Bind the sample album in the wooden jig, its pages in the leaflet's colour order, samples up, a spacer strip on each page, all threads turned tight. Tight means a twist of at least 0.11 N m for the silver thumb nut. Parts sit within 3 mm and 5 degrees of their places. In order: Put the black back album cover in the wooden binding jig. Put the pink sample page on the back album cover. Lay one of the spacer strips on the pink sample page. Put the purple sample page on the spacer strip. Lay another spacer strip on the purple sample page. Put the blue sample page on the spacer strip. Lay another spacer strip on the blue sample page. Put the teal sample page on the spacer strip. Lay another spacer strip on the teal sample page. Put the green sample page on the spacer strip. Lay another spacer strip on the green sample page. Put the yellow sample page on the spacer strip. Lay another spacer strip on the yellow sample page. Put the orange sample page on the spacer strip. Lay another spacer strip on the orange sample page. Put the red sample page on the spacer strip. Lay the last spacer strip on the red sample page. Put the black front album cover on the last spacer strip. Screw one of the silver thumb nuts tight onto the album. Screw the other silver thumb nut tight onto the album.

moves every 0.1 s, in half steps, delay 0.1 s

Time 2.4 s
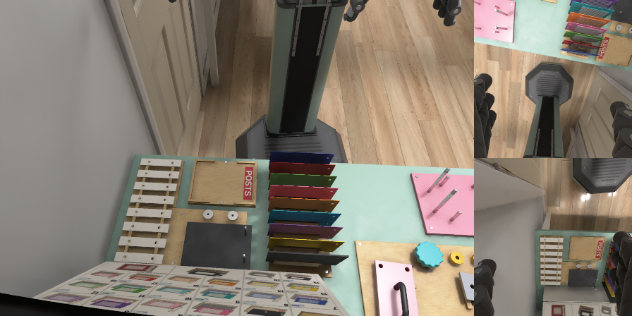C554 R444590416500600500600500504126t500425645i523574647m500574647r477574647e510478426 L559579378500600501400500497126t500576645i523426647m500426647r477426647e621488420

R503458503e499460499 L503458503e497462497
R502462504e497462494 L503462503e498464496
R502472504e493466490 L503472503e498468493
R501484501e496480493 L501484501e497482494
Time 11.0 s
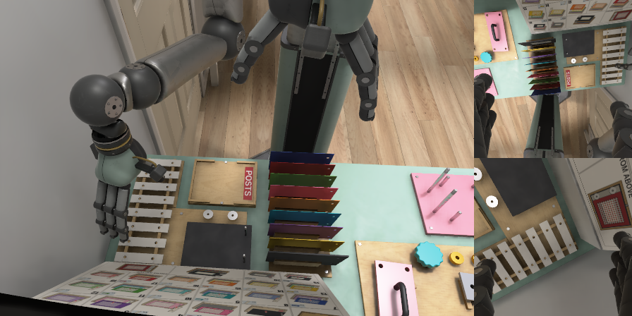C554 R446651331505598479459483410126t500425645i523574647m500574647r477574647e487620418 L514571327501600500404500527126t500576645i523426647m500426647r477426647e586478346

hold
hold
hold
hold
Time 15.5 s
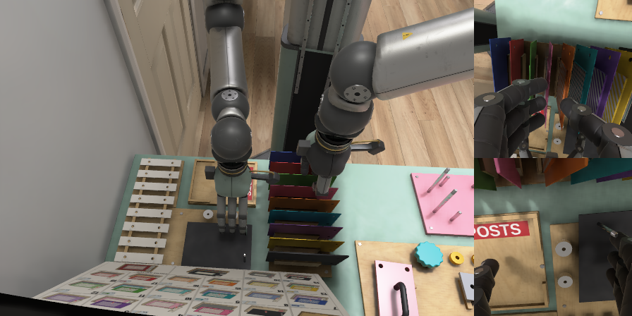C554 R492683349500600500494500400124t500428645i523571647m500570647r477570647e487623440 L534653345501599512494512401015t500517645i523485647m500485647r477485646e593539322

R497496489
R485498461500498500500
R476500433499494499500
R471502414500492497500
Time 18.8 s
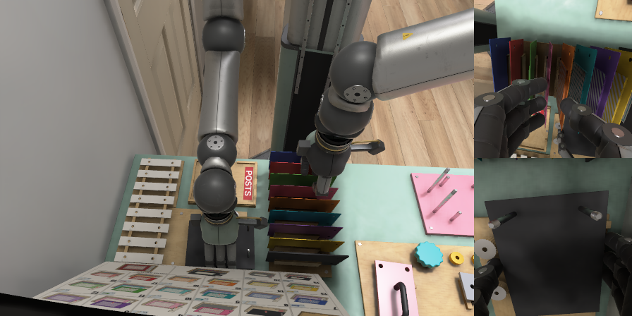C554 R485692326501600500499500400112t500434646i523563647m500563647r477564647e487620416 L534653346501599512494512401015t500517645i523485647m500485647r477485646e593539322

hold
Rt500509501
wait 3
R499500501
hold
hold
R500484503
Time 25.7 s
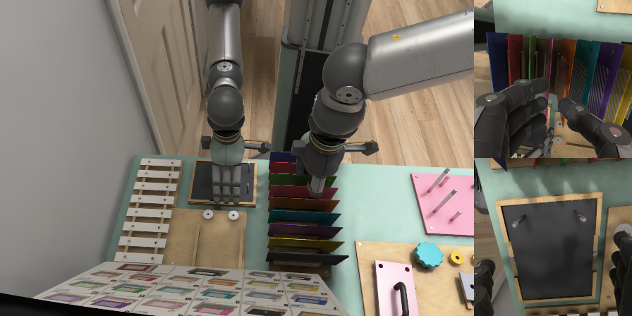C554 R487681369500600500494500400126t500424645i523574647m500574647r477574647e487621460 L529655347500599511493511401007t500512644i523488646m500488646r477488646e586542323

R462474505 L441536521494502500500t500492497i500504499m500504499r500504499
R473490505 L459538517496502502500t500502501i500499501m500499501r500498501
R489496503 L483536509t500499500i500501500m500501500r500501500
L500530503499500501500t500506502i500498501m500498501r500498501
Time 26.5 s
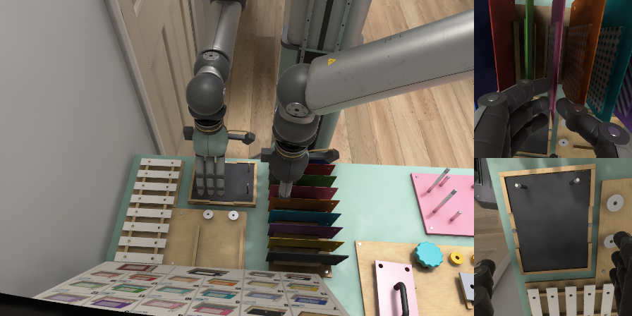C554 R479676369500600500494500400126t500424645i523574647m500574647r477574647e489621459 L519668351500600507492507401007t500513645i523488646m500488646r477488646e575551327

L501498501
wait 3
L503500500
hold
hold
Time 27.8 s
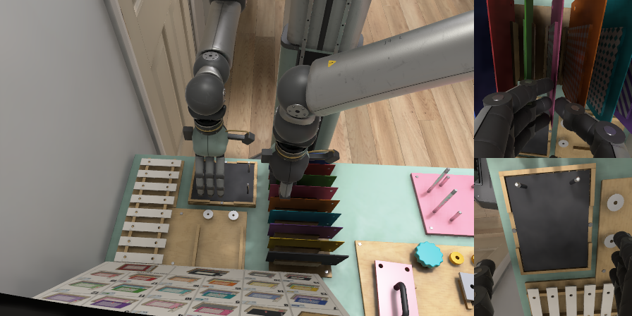C554 R479676369500600500494500400126t500424645i523574647m500574647r477574647e489621459 L519668351500600507492507401000t500510645i523492647m500492647r477492647e575551327

Lt500489494i500506497m500506497r500506497
Lt500482489i500510495m500509495r500508495
Lt500480488i500511495m500511495r500509495
Lt500480489i500511495r500509496
R504496498499488501500 L500492500
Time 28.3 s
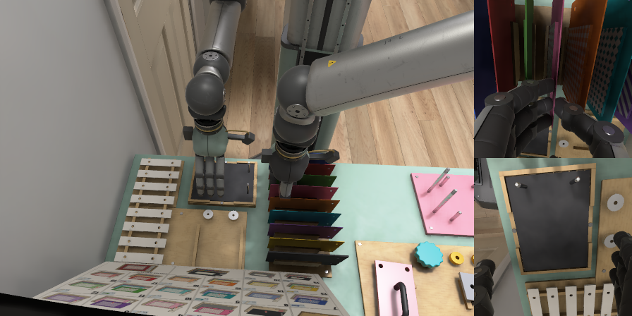C554 R479676369500600500494500400126t500424645i523574647m500574647r477574647e489621459 L519668351500600507492507401000t500508644i523494646m500494646r477494646e575551327

R506490494493468504500 L501480499
R506488494492464506500 L501460493507500498500
L503438489521500498500
R506490494490482504500 L501418484530498498500
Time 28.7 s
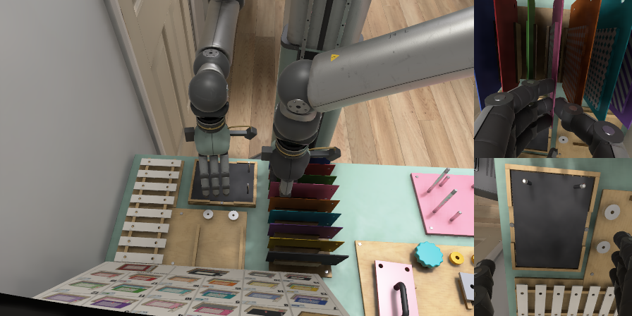C554 R480675368497600496513496401126t500424645i523574647m500574647r477574647e487621461 L519662350501599512492512401000t500508644i523494646m500494646r477494646e578546325

R512476481476458508500 L501402482530498498500
R518460473465442511500 L495396476526496502500
R520454470458440512500 L488404466516488507500e532452492
R522452465454442511500 L479424447513478512500e537466493
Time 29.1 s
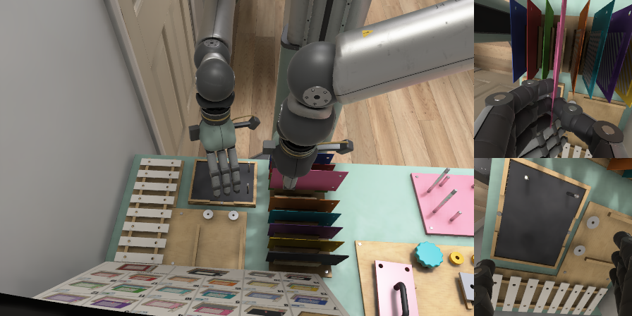C554 R483669363496597475545480413126t500424645i523574647m500574647r477574647e482618469 L518641344499595531495531405000t500507644i523494646m500494646r477493646e586536323

R522450463454448508500 L468450429515466519500
R522450460453454505500 L462468415516458526500
R522454460453462500500 L464476413518458528500
R520454461453470494500e474490516 L460480418518458528500
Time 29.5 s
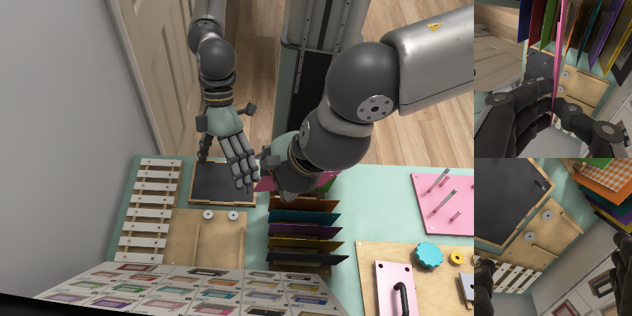C554 R487658354507582444574458447126t500424645i523574647m500574647r477574647e480615476 L510630328475589538514542410000t500507644i523494646m500494646r477493646e596538322

R519452463456474486500e465492508 L453490430519460529500
R517460461463482478500e472498492 L445510459522470529500
R517474459471490472500e482506478 L442536494521482528500
R516490460482500466500e498514470 L449546515516492524500
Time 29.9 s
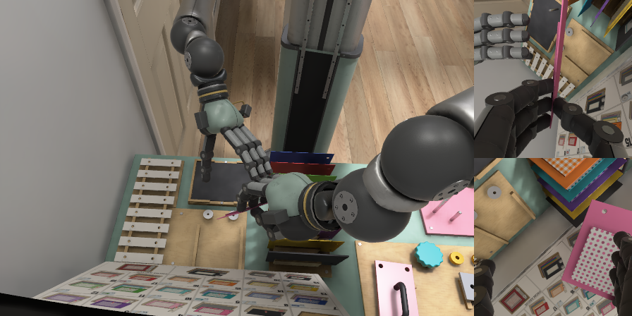C554 R492649344526560424574437476126t500424645i523574647m500574647r477574647e474615475 L498630316448574542525560424000t500507644i523494646m500494646r477493646e598551323

R512504470500512462500 L468536516510498515500
R511508483508514469500 L485518513506500508500
R506504494 L495506509
R501498501500502497500
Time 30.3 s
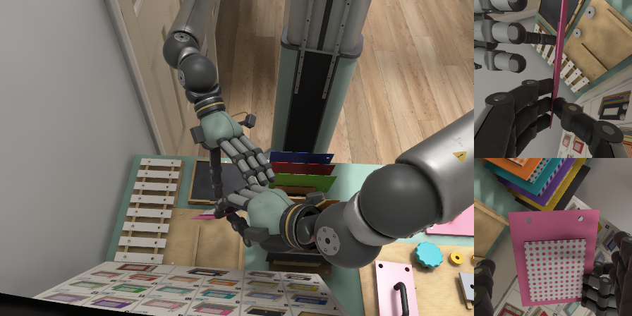C554 R495649338534552421555421472126t500424645i523574647m500574647r477574647e476617471 L491637318440565546520568430000t500507644i523494646m500494646r477493646e595557325

R500498503500502500500 L502498504
hold
hold
R512510481504502504500t500504500i500497500m500496500r500497500
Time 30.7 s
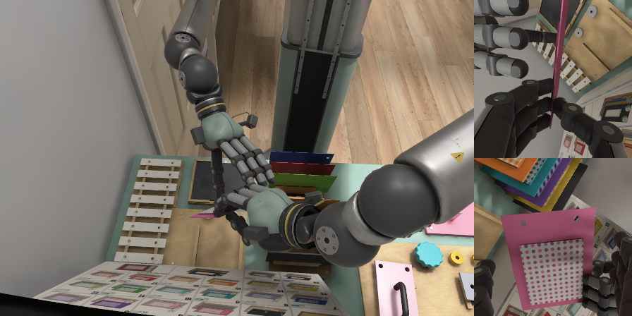C554 R495649338533552421555421471126t500424645i523574647m500574647r477574647e477617471 L491637318440566546520568429000t500507644i523494646m500494646r477493646e595557325

R520520464509504505500t500507500i500493500m500493500r500493500 Lt500482490m500511495r500510496
R516514474507504504500t500510500i500490500m500490500r500490500
Rt500511500i500489500m500490500r500489500
Ri500498500m500498500r500498500
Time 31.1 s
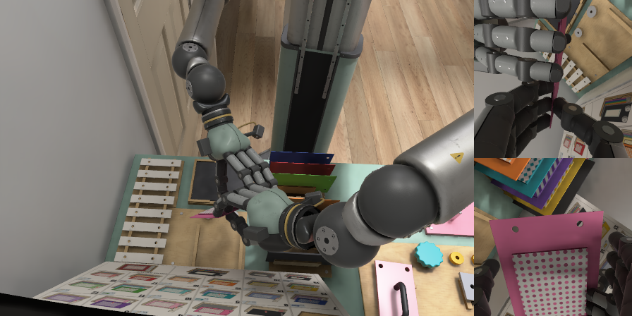C554 R497652333530556423556424467116t500432645i523565647m500565647r477565647e480619466 L491637318440565546520568429000t500507644i523494646m500494646r477493646e595557325

Rt500502501i500501500m500501500r500501500
R500498503t500503502i500500501m500499501r500500501
Rt500505502i500497501m500496501r500497501
hold
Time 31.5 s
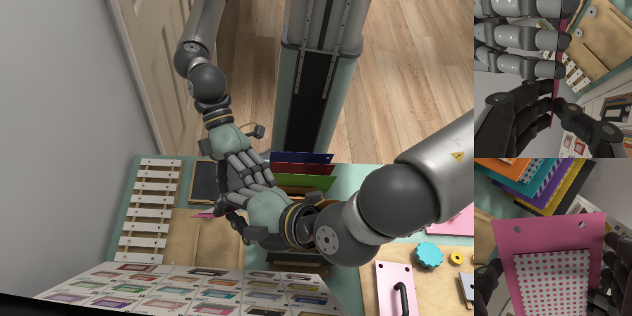C554 R497652333530556423556424467110t500436646i523564647m500563647r477564648e480619466 L491637318440566546520568429000t500507644i523494646m500494646r477493646e595557325

Rt500507501i500496500m500496500r500496500
hold
hold
Rt500507500i500496500m500496500r500497500
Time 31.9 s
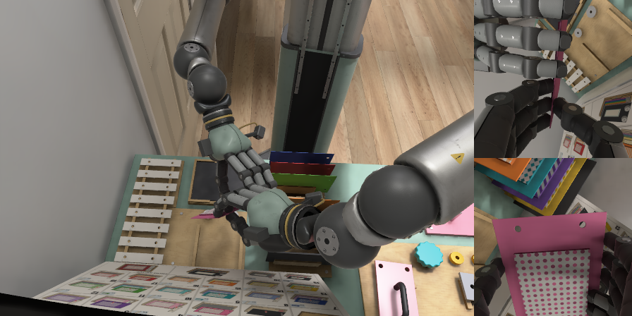C554 R497652333530556423556424467106t500437646i523561647m500561647r477561647e480619466 L491637318440566546520568429000t500507644i523494646m500494646r477493646e595557325

Rt500508500
Lt500486493i500508497m500509496r500508497
Ri500496500r500496500 L500500503t500495498i500503499m500503499r500503499
R500500503 Lt500501500i500499500m500499500r500499500
L500502503
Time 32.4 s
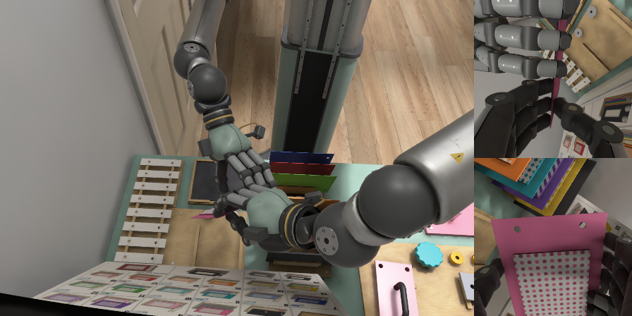C554 R497653333530556423556424467106t500437645i523561647m500561647r477560647e480619466 L491637318440566546520568429000t500508644i523493647m500493647r477493647e595557325

R500500503 Lt500501500m500499500r500499500
R499500501 L499500504i500499500m500499500r500499500
R499500501 L499500504t500503500i500497500m500497500r500497500
R500500503 Lt500508500i500493500m500493500r500493500
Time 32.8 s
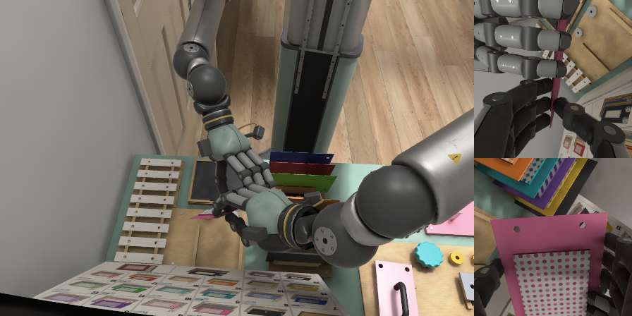C554 R497653333530556423556424467106t500437645i523561646m500561647r477560647e480619466 L491637318440566546520568429001t500510645i523491647m500491647r477491647e594558325

R499502504 Lt500509500
R493510507 L507492498t500506500
R488518513503502500500 L514482494
R485528527514510500500 L518476492
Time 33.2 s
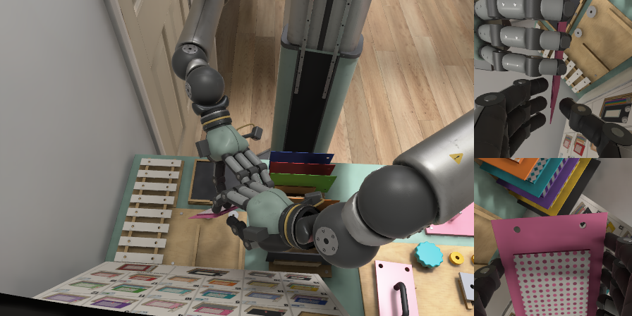C554 R495655334530557423556424466106t500437645i523561646m500561647r477560647e479619467 L492636318440566546520568429014t500517645i523485647m500485647r477485647e596557324

R485536541525520499500 L521476492
R491536550537530499500 L523488497494504497500
R497532552544534497500 L526504505490508493500
R499530554548536496500 L541522512483516483500
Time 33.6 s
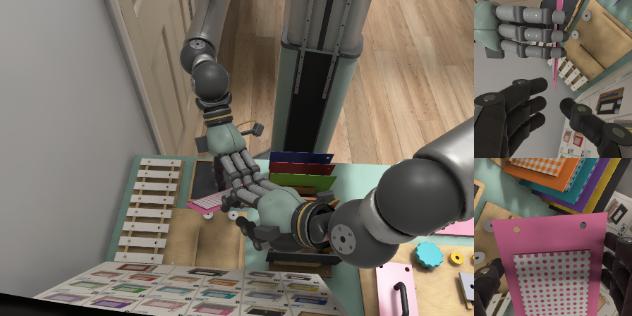C554 R492664344516575436545436437106t500437645i523561646m500561647r477560647e486618471 L497634317443569545520564426015t500517645i523485647m500485647r477485647e599554324

R499530554549538497500 L560532515475524477500
R499530554549538497500 L571538518468530473500
R497530555549538497500 L580542521465532470500
R497530552549536497500 L580544523467532468500e483456498
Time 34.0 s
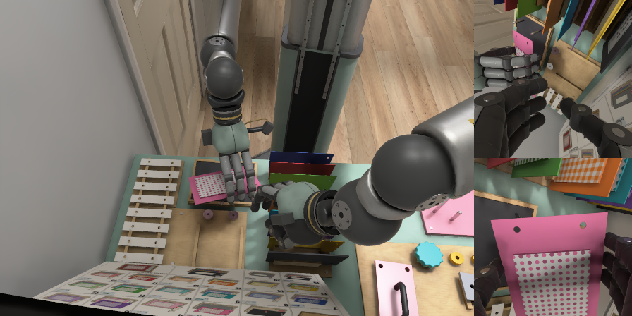C554 R491671357504594465521465409106t500437645i523561646m500561647r477560647e488619468 L513643320467587536513542410015t500517645i523485647m500485647r477485647e599546322

R496530551548536499500 L580544523465532467500e477464498
R497530544542532499500 L576542522465530470500e477476498
R495528534534524499500 L567538520471528472500
R499524521520514499500 L548526513480520481500
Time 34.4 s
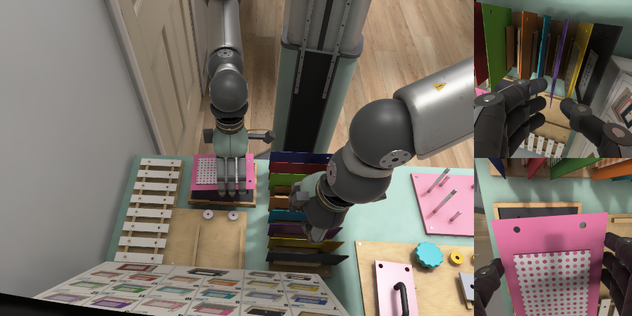C554 R490678367500600495498495400106t500437645i523561646m500561647r477560647e486621460 L529653324494598518498518402015t500517645i523485647m500485647r477485647e595539322

R500522508508506500500 L531516511487512488500
R500512503 L514506505
L504500504497502497500
hold
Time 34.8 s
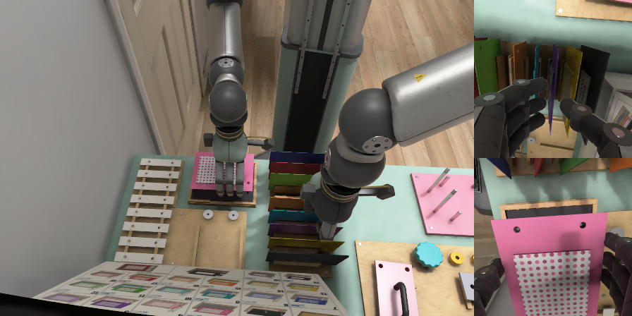C554 R490681368500600499495499400106t500437645i523561646m500561647r477560647e486621459 L534655325501599512493512401015t500517645i523485647m500485647r477485647e593539322

L500498503500500500500
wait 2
L499498501
L497498503
hold
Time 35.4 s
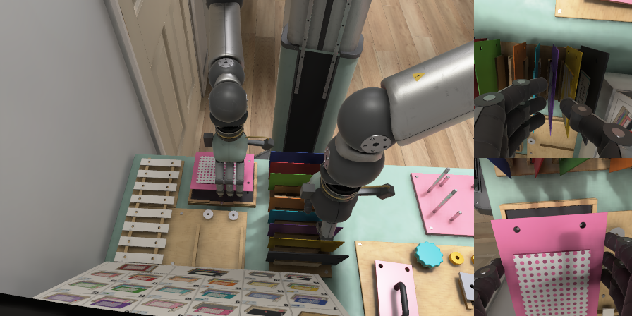C554 R490681368500600499495499400106t500437645i523561646m500561647r477560647e486621459 L534655325501599512493512401015t500517645i523485647m500485647r477485647e593539322

hold
hold
R501502501
R500506503
R500506503
